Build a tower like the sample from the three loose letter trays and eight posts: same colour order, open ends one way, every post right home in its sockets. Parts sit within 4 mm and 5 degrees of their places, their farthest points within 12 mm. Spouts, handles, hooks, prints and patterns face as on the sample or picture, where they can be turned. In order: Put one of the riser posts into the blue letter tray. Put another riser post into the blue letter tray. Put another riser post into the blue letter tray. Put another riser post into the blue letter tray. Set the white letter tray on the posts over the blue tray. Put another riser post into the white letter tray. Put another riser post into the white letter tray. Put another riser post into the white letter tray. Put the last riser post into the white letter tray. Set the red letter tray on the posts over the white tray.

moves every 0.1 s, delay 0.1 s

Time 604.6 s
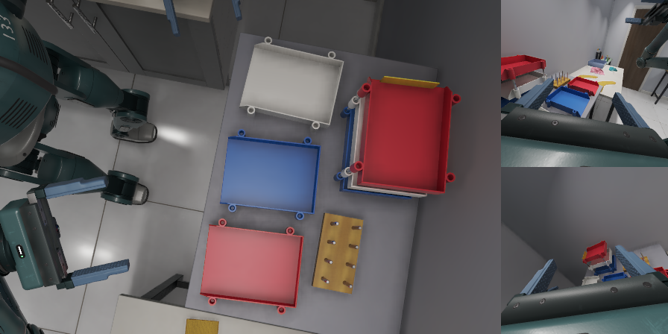C583 R462653248597506523519539410110e407710190 L485705339524507403403511477110e423758404

hold
B504498500
B515492499
B529485498
B540479497
B547476497
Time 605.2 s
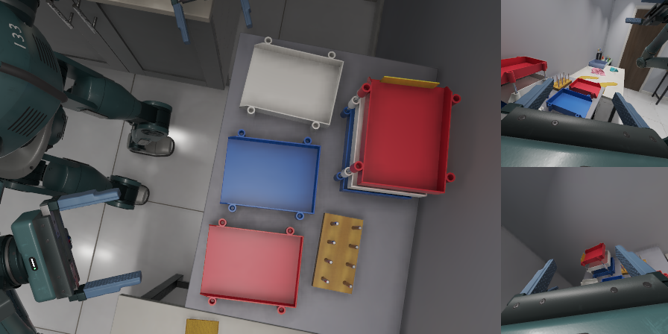C583 R467652244597506523519538410110e412710186 L490705335524507403403511477110e428758399

B548475497
B544477498
B534482498
B521489499
hold
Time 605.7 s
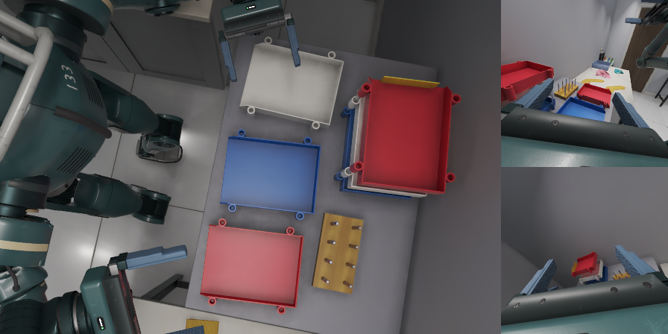C583 R490653225597506522518539410110e432710170 L513706316522508403403511479110e450758383

hold
hold
hold
hold
hold
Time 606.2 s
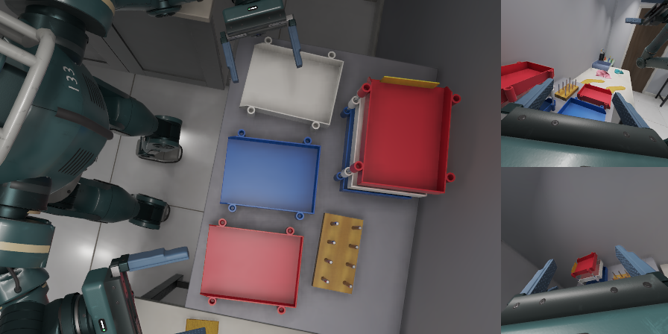C583 R489653226597506522518539409110e434710169 L513705316522507403403511478110e452758382

hold
R509509502499500502460 L501503504501497501500
R519519504497500504460 L503506509502493503500
R528528506495500506460 L504509515504489506500
R534535507495499507460 L505512520505486507500
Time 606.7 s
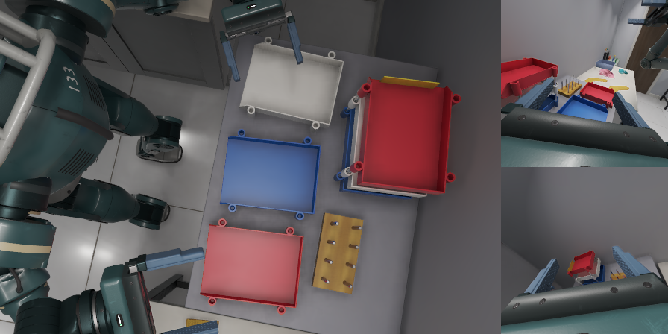C583 R493657226597510522517537409100e434711169 L513707318527509404404509474110e450758383

R536540508494499508460e509517510 L505514522505484507500
R536542509494500508460 L505514522505484507500
R535543510494500508460 L505514523506484508500
R533543511494500508460 L505514523506484508500
R531543510494500508500 L505514522505485507500
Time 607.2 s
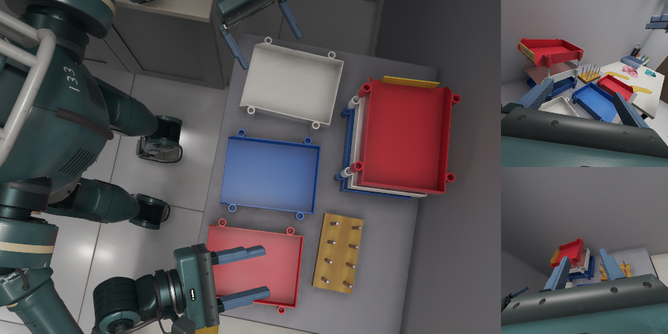C583 R514680232594527520512528405051e438719174 L516714331553525419416500445110e440757390

R531543511494499508500 L504514523505485507500
R530544511494499508500e513513515 L504514523506485507500e490499505
R529545512494500508500e513514516 L504513522506485507500
R528545512494500508500e513511516 L503510517504488506500
R527545511494499508500e513509516 L502507511502492504500
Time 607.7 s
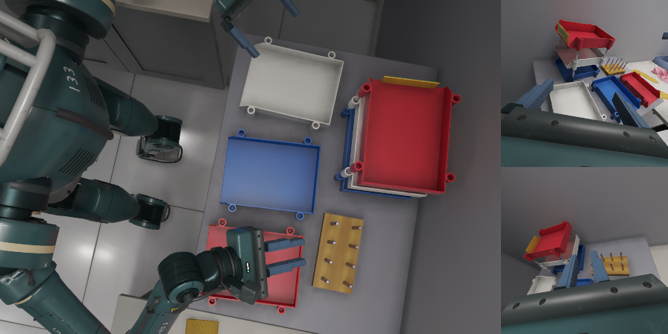C583 R531704238589543517509519402024e445726181 L519721343569539439435496424110e434756394

R527545511494499508500e513509517 L501504505501496502500
R528545511494500508500e514508519
R528544512494500508500e515506520 L500500500
R527545512494500508500e516505521
R527544511494499508500e516505522
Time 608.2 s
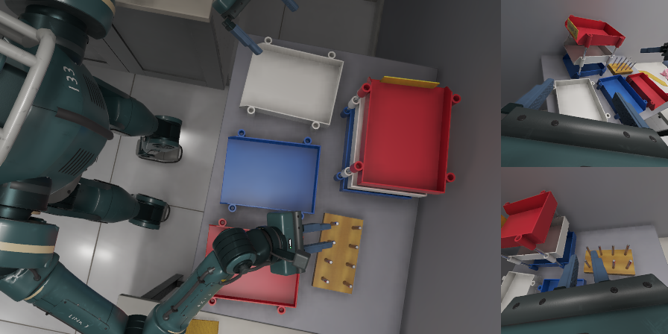C583 R546729245581558512508508401024e452730191 L519723345571542444439496421110e433756395

R526542510494499508500
R521533508495500506500
R515522506497500504500
R508511503499500502500
hold
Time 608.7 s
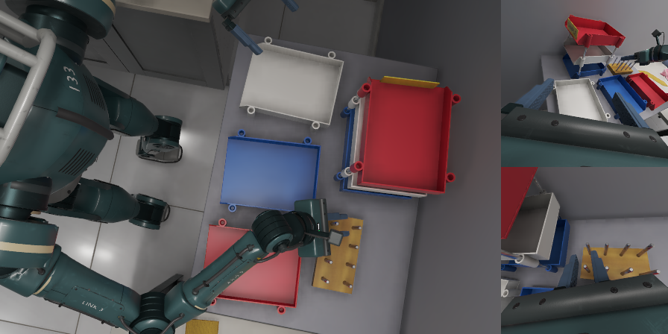C583 R557746249574567507509501400024e459732202 L519723345571542443439495421110e433756395

R500501500
hold
R500500500
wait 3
R502507501
R505515502
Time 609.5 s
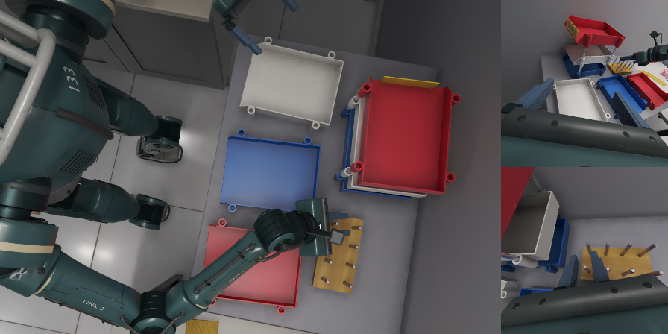C583 R558747250573568507509500400024e460732202 L519723345571542443439495421110e433756395

R505521502
R503522501
R502521500
R500517500
R500509500
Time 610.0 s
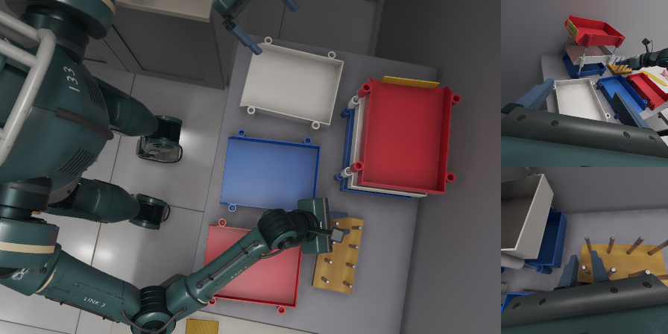C583 R559756251573568507509500400024e459735204 L519723345571542443439495421110e433756395

hold
R500500500
R500500500500500500476
hold
hold
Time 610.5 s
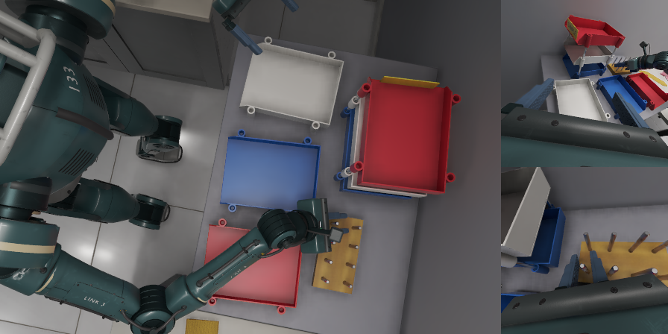C583 R560760251573568507509501400017e458736205 L519723345571542443439495421110e433756395

hold
hold
hold
R500497500
R500483500
R499467503
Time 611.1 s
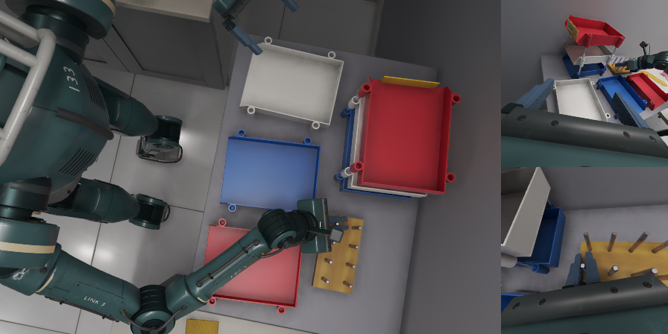C583 R560760251573568507509501400007e458736205 L519723345571542443439495421110e433756395

R496462516500496500500
R491468532500492500500
R487479546500490500500e510497515
R485488553500490500500
R485496555500490500500
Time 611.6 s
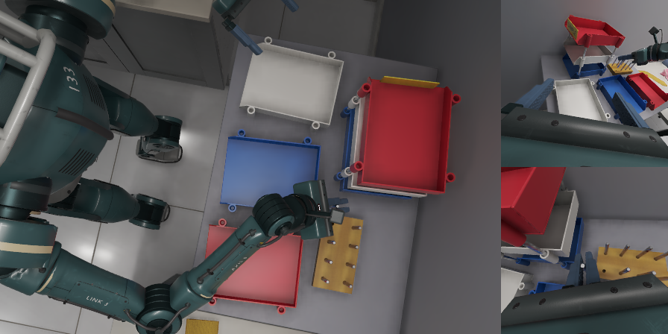C583 R556743263573567514518500402007e463730207 L519723345571542443439495421110e433756395

R485502555500490500500
R484508555500490500500
R484511553500491500500
R487510543500492500500
R491509530500494500500
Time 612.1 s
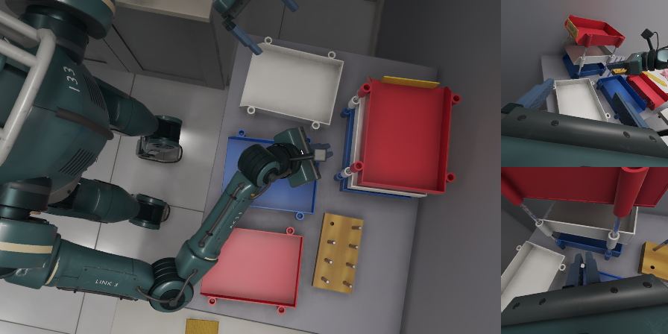C583 R547745292569568526535500406007e467732220 L519723345571542443439495421110e433756395

R496508515e499506510
R498507505
hold
hold
hold
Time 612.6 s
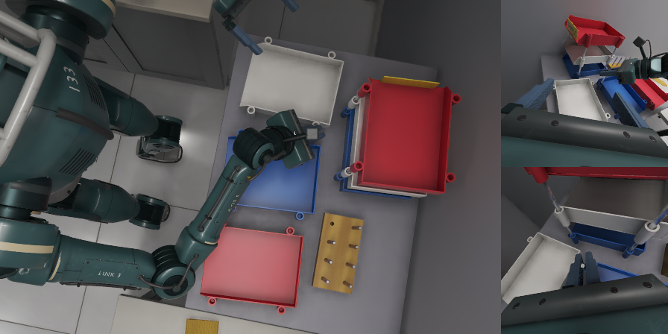C583 R544749300568568530540500408007e467734224 L519723345571542443439495421110e433756395

R501504500
R500509500501500500500
R500512500
R500512500500500501500
R500513500
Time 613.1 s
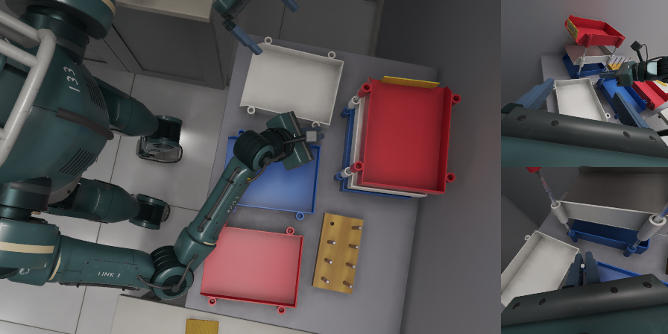C583 R545752300568567530540501408007e466736224 L519723345571542443439495421110e433756395

R500517500
R500520500
R500519500499500502500
R500517500
hold
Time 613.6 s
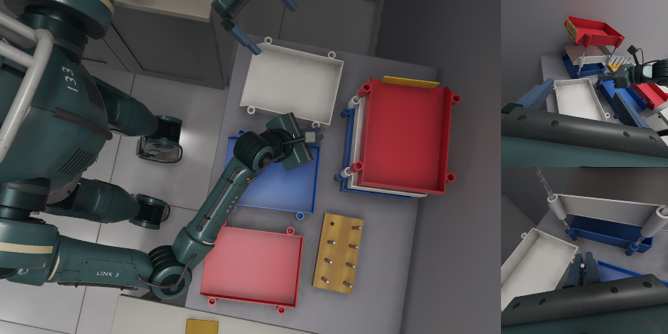C583 R545755300568567530541500409007e465737224 L518722345571542443439496421110e433756395

hold
R500513499
R500509499500500502500
R500505500500500501500
R500501500500500501517
hold
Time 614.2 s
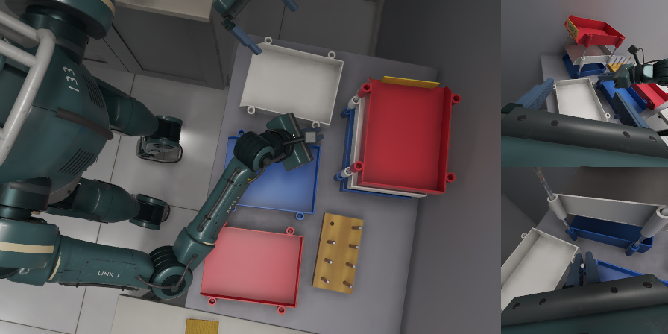C583 R545755300568567531541501409007e465737224 L519723345571542443439495421110e433756395

R500500500
hold
R500497500
R500485500
R500471498500501500500
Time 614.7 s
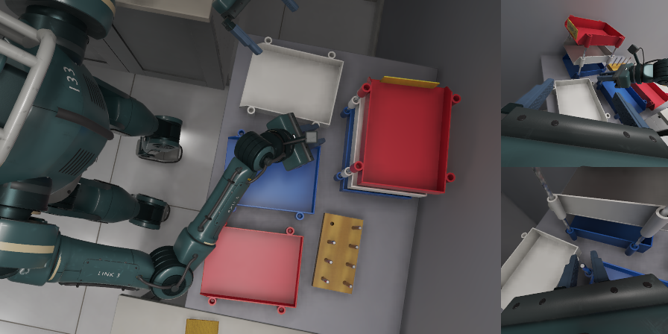C583 R544754300567568530541501409024e466736224 L519723345571542443439495421110e433756395

R502463489500504500500
R505464478500507501500e506487495
R508477463500509501500
R510491452500508501500
R510500446499508501500
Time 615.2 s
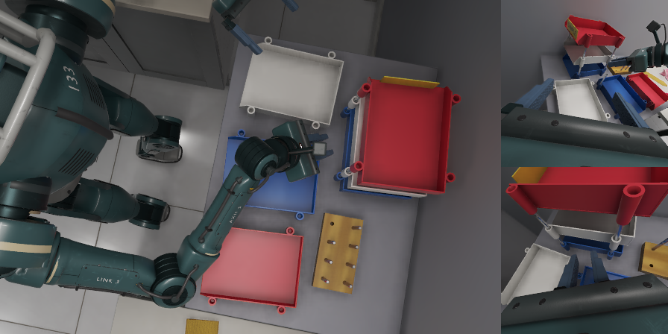C583 R547739289569568523531501405024e468730221 L519723345571542443439495421110e433756395

R509503445499508501500
R508504446500507501500
R508504446500507501500
R508504446500508501500e487501477
R507506448500508501500e487502480
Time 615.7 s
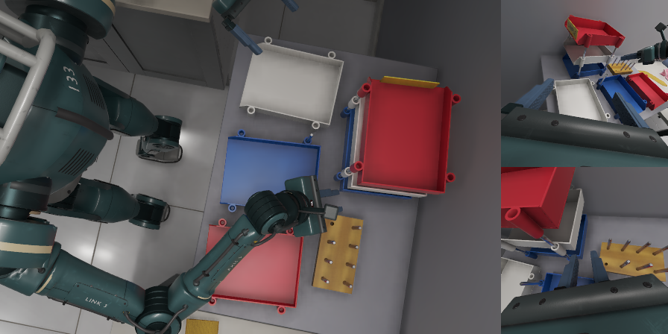C583 R552740262570570514519501402024e463729205 L519723345571542443439495421110e433756395

R508515453499508501500e487504484
R508525462499508501500
R507534478500507500500
R506536492500506500500
R504531500
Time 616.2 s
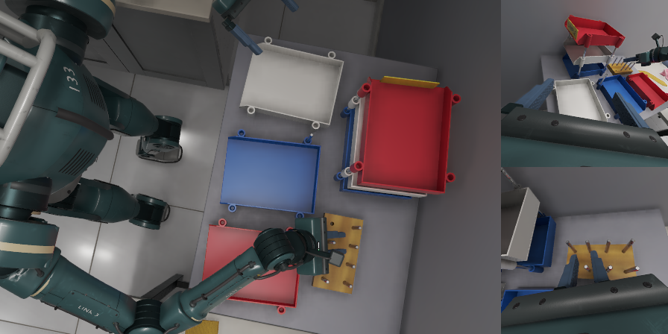C583 R557752240571571503503501400024e457732198 L519723345571542443439495421110e433756395

R503522501
R501512500
hold
hold
hold
R500500500500500500476
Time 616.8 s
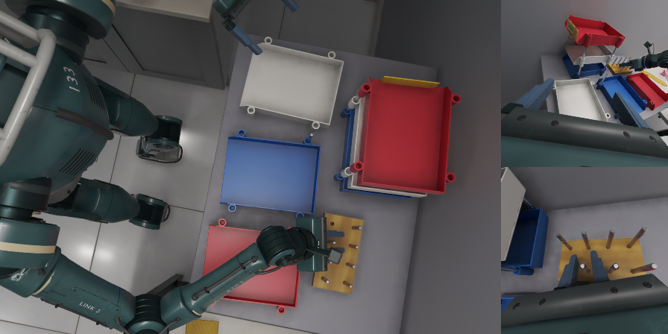C583 R558760240571571502502501400024e456735200 L519723345571542443439495421110e433756395

hold
hold
hold
hold
hold
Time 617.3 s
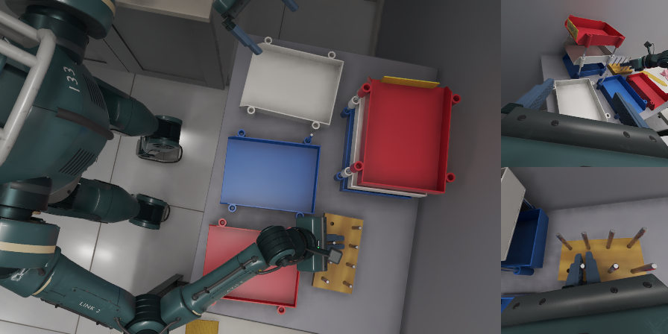C583 R558760240571571502502501400007e456735200 L519723345571542443439495421110e433756395

R500491500
R500474500
R495465507500498500500
R486469520500493500500
R477482530500490500500
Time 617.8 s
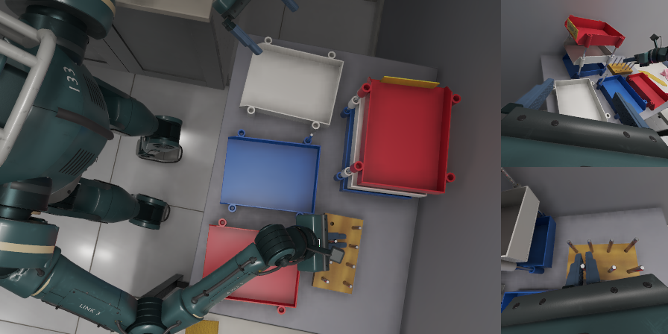C583 R556750242571571504504501400007e457732199 L519723345571542443439495421110e433756395

R471492537500490500500
R467499542500490501500e496510505
R467501544500490500500
R467502543500490500500
R467502543500490500500
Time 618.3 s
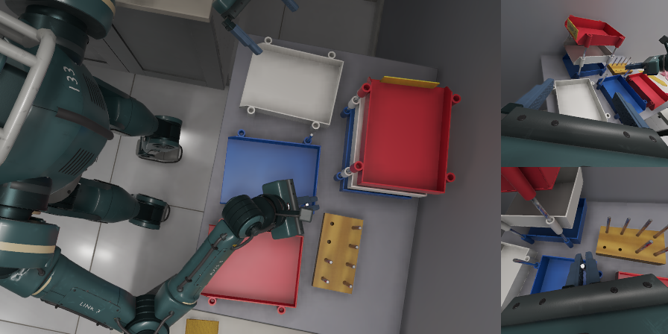C583 R539746263569570517523501403007e456735200 L519723345571542443439495421110e433756395

R467501543500490501500
R467501542500490501500
R467501542500490500500e502509516
R467501542500490500500e502510518
R467501542500490500500
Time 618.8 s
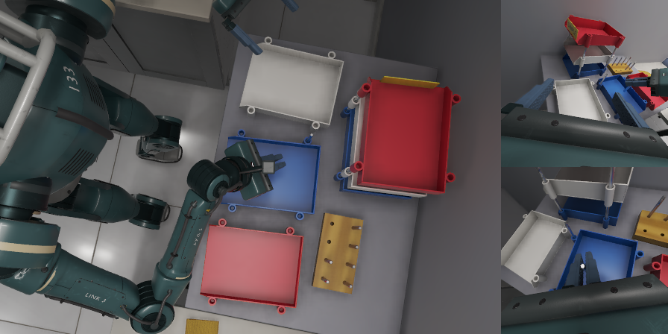C583 R523747283565571528539500408007e457739206 L519723345571542443439495421110e433756395

R467500541500490500500
R471500536500491500500
R478500528500493500500
R487502517500496500500
R494505507
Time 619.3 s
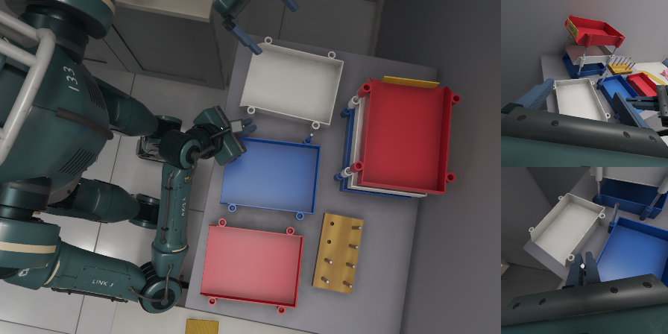C583 R506747304560571538554500416007e459741216 L519723345571542443439495421110e433756395

R499505501
hold
hold
hold
R500505500
R500509499
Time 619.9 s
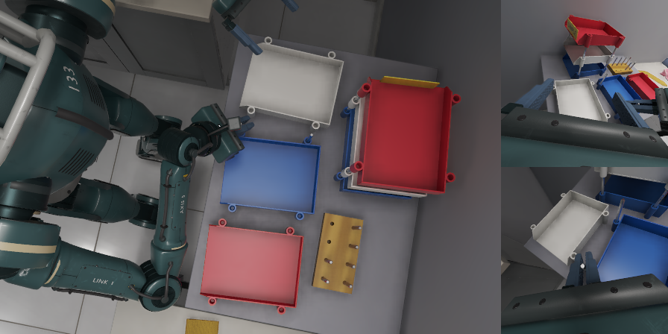C583 R505749305559571539555500416007e459742217 L519723345571542443439495421110e433756395

R500510499
R500510499500500501500e494507500
R500512500e494507500
R500514500
R500517500
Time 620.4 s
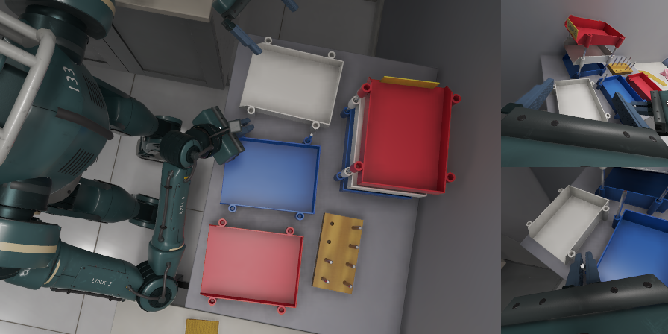C583 R505753305559571539555501416007e456745216 L519723345571542443439495421110e433756395

R501518500499500502500
R500514500
R500513500
hold
hold
R500507500
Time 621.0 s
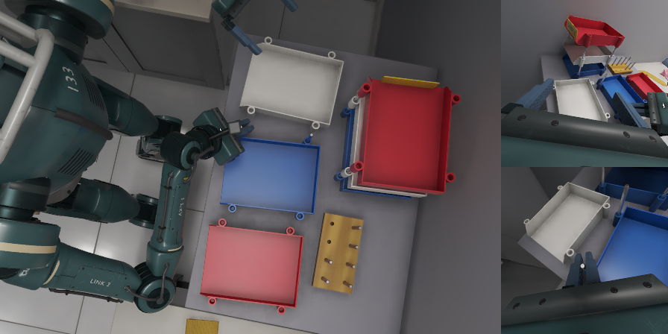C583 R505756305559570539555500416007e455745216 L519723345571542443439496421110e433756394

R500501500500500501517
R500500500
hold
hold
R500497500
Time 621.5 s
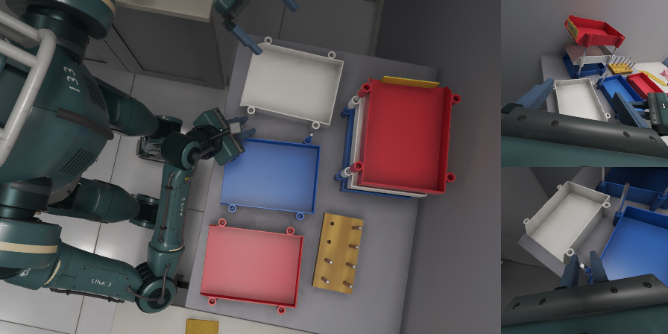C583 R505756305559571539555501416024e456745215 L519723345571542443439495421110e433756395

R500485500
R502471499500501500500
R509463492500505500500e515486507
R519463482500509500500e514485505
R529476472500510501500
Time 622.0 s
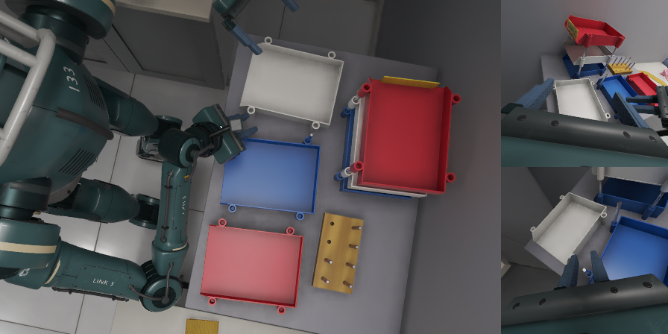C583 R507745303560571537552501415024e460741217 L519723345571542443439495421110e433756395

R537492464500510501500 L500500500
R539500458500510500500
R536501455499510500500
R531501453499509500500e493496480
R529502451500509500500e491497480
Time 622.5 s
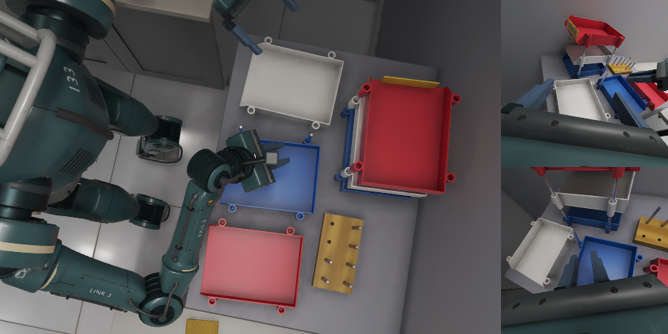C583 R525739284565572525535501407024e461735210 L519723345571542443439495421110e433756395

R527503449500509500500e490496479
R525503448500509501500e491495480
R524503449500509501500
R524502449500510500500
R524502449499510500500
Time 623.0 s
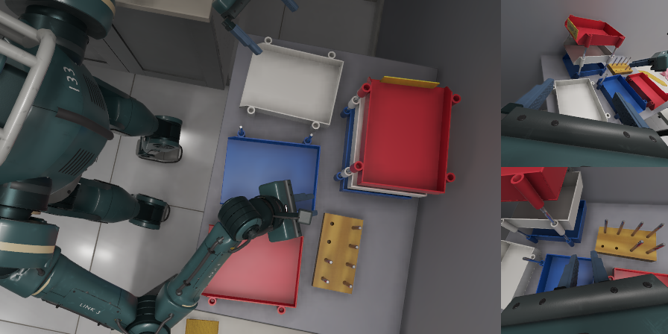C583 R539740260567572515521501402024e457733199 L519723345571542443439495421110e433756395

R524504449499509500500
R523512454500509500500
R520521461500510500500
R514532476500509500500
R508537491500507500500
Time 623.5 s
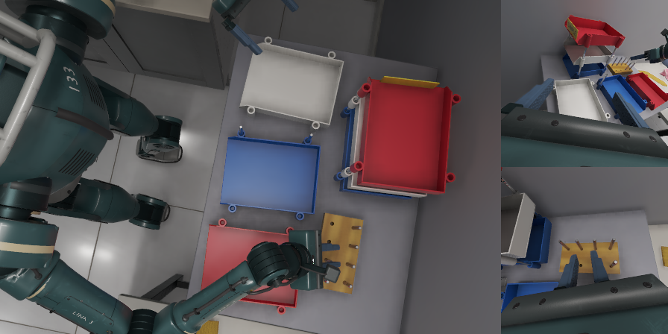C583 R553746232568573502501501400024e455730194 L519723345571542443439495421110e433756395

R504534499499504500500e497515510
R503524501
R501513501
hold
hold
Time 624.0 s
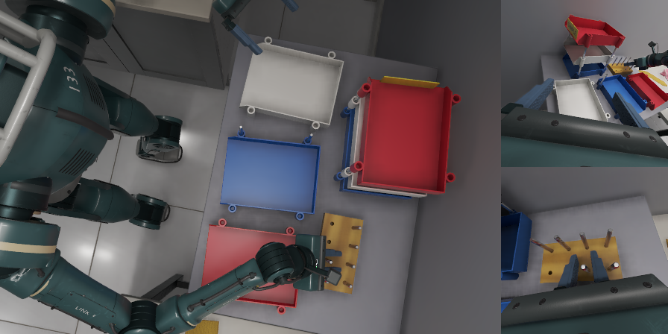C583 R556760229568573497495500400024e453736197 L519723345571542443439495421110e433756395

hold
hold
R500500500500500500476
hold
hold
hold
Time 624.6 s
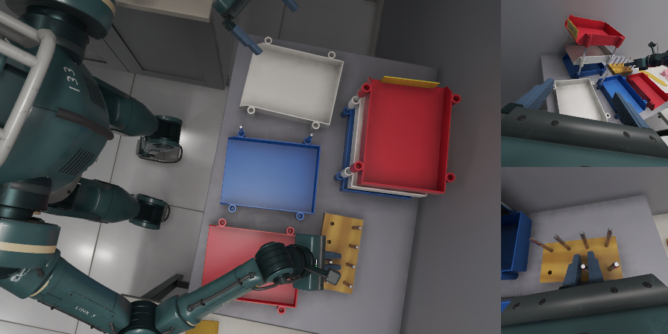C583 R556760229568573497495500400009e453736197 L519723345571542443439495421110e433756395

hold
hold
R500497500
R501482500
R498467501
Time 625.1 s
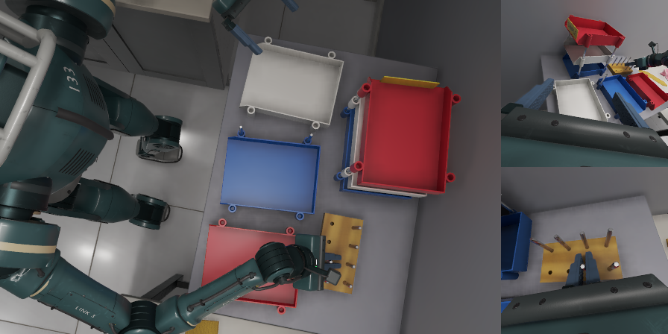C583 R556760229568573497495500400007e453736197 L519723345571542443439495421110e433756395

R486467508501497500500
R472475517500494500500
R461487522500494500500
R454497526500494501500
R451502528500493501500
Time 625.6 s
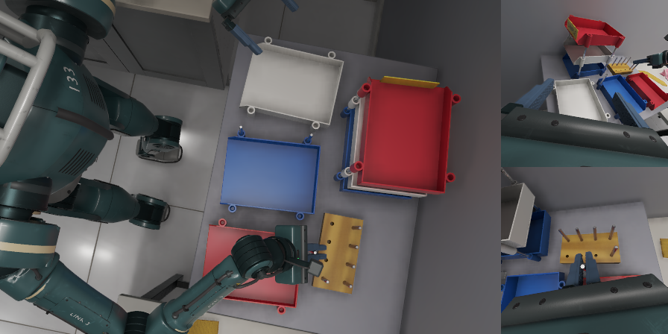C583 R545746235569573501501501400007e451733192 L519723345571542443439495421110e433756395

R451503528500493500500e481512494
R452503528500493500500e483512496
R452502527500494501500e486510497
R452502527500494501500e488508499
R454502526500494501500e490509500
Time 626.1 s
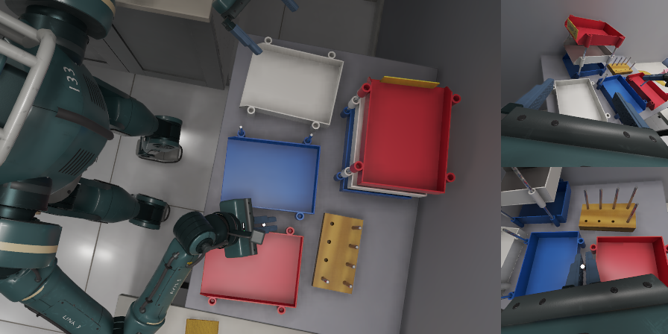C583 R516747251568573510514500401007e442738188 L519723345571542443439495421110e433756395

R462502522500495500500
R473502516500496500500
R487504508
R496506503
R500504500
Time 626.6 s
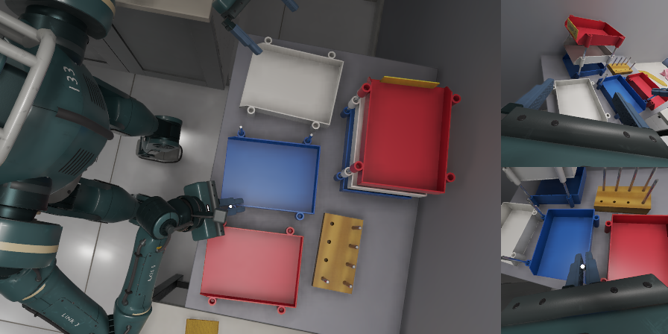C583 R501749259567573515521500402007e438742189 L519723345571542443439495421110e433756395

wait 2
R500500500
R500501500
R500504500
R500508500
R500510500
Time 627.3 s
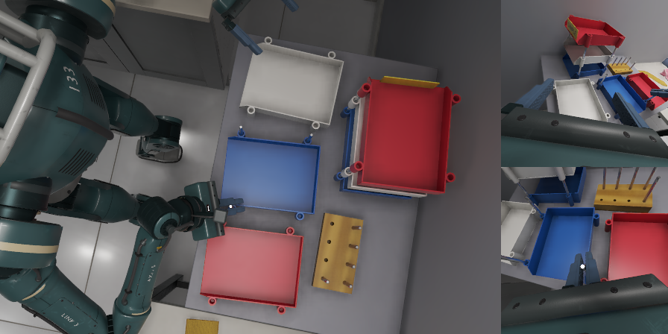C583 R501750259567573515521500402007e437742189 L519723345571542443439495421110e433756395

R500510500501500501500
R500511500
R500512500500500501500
R500516500
R500517500
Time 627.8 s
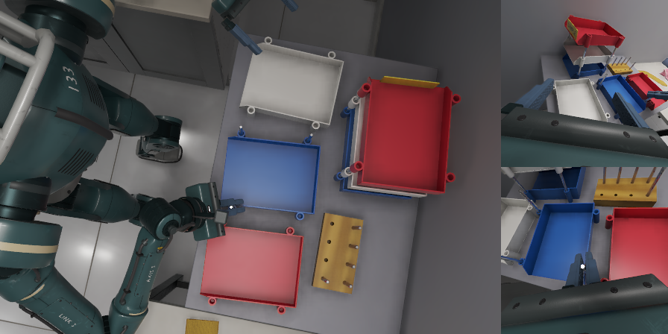C583 R501754259567573515521501402007e435743188 L519723345571542443439496421110e433756395

R500513500
hold
hold
R500506500
R500501500500500501517
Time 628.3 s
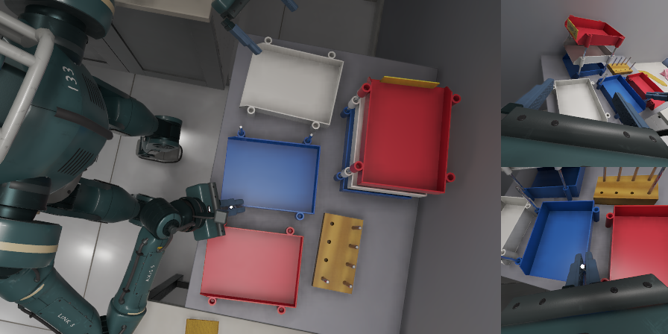C583 R501756259567572515521501402007e434744188 L519723345571542443439496421110e433756395

hold
R500499500
hold
R500497500
R500485500
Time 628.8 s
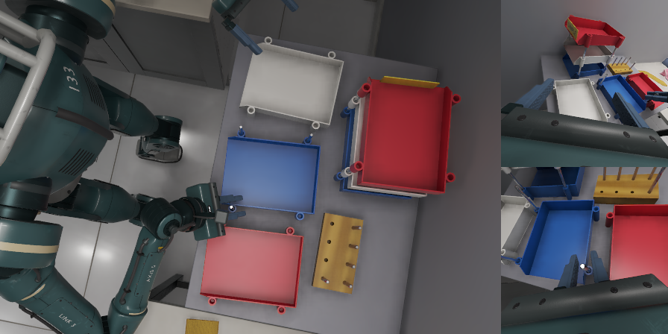C583 R501756259567573515521501402024e434744188 L519723345571542443439495421110e433756395

R503473500e515494504
R517471497500501500500e520492507
R533478494500502499500
R545489492500503499500
R552498491500503499500
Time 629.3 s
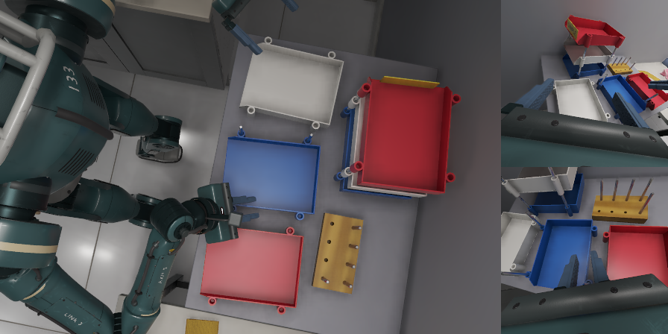C583 R511744257568572514519501402024e442740190 L519723345571542443439495421110e433756395

R554501491500503499500
R555502491500503499500e519495514
R554503491500503498500
R554503491500503498500
R555503491500503498500
